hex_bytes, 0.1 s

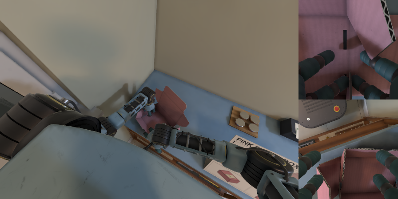R 25 645 132, -10 99 11, -66 -14 74, 70, tips 19 -43 129, 19 43 129, -19 43 129, -19 -43 129. L -6 750 364, 0 100 0, -59 0 81, 32, tips 19 23 131, 19 -25 131, -19 -5 126, -19 9 128. Base. Head 30 58. Camera 777, 0 85 53, 100 0 0

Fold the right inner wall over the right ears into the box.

800800800800800800614800800800800800800800800800800800800800800800800800800A5A800800800800800800800800800800800800800800800800800
